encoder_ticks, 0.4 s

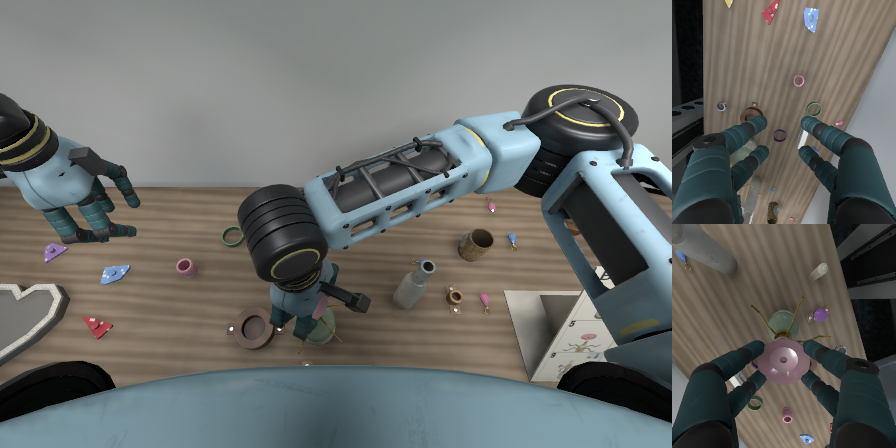R joints 84 6 -94 122 85 -91 -40, 237 43 235, -2 -3 -100, -91 42 0, 38, tips 19 -27 130, 19 27 130, -19 26 130, -19 -27 130. L joints 85 90 -72 134 99 -99 -122, 333 318 331, 1 -1 -100, 98 22 0, 34, tips 18 25 131, 19 -25 131, -19 -25 131, -19 25 131. Torso joints 783. Base. Head 0 60. Camera 119 2 685, 50 0 -87, 0 -100 0
3009,2119,983,3431,3012,1017,1596,38,19,-27,130,19,27,130,-19,26,130,-19,-27,130,3019,3072,1229,3576,3178,922,659,34,18,25,131,19,-25,131,-19,-25,131,-19,25,131,783,0,0,2048,2049,2733

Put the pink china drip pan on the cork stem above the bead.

2997,2116,959,3419,2995,1024,1591,23,18,-18,128,19,12,126,-19,11,126,-19,-12,126,3019,3072,1229,3576,3178,922,659,34,19,25,131,19,-25,131,-19,-24,131,-19,25,131,783,0,0,2048,2049,2732
